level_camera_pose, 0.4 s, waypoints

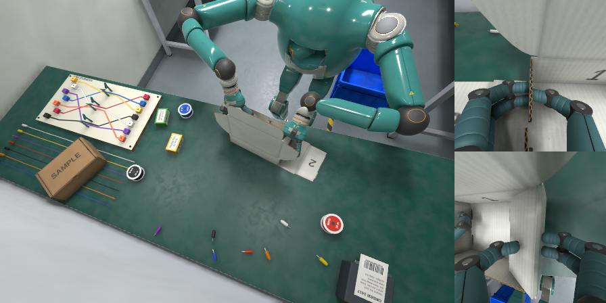R -32 770 460, 17 91 -39, -84 34 42, 30, tips 0 -24 129, 12 23 130, -12 23 131. L 126 798 305, -44 59 -68, -84 1 55, 0, tips 0 8 128, 12 -8 130, -12 -7 132. Base. Camera 824, -11 91 39, 99 12 0
R492692365517591461416534542030t500500500i500500500m500500500 L532699326456559432416501555000t500500500i500500500m500500500 B500500500

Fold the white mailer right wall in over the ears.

R491700363482595475415498553029t500500501i500500501m500499499 L532702326456557431416501555000t500485490i500514492m500516489
